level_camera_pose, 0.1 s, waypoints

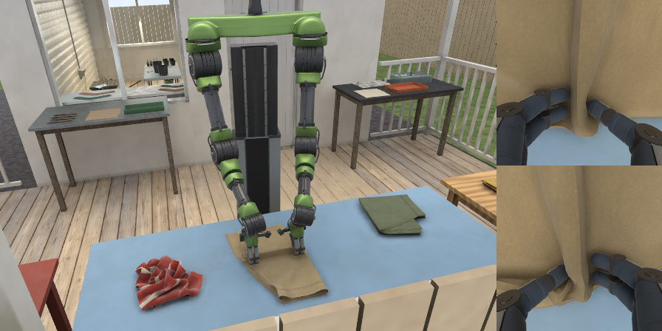R -24 1038 1174, 0 100 0, 24 0 -97, 24, tips 0 -20 142, 12 21 144, -12 21 145. L 168 1038 1222, 0 100 0, -24 0 97, 20, tips 0 17 142, 12 -20 144, -12 -20 145. Base. Camera 1857, -2 45 89, 100 4 0
R494760544500600500524500403024t500500500i500500500m500500500 L542760556500600500476500597020t500500500i500500500m500500500 B500500500

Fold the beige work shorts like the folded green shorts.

R494760544500600499524499403006t500509498i500491499m500491499 L542760556500600500476500597002t500492498i500509498m500509498
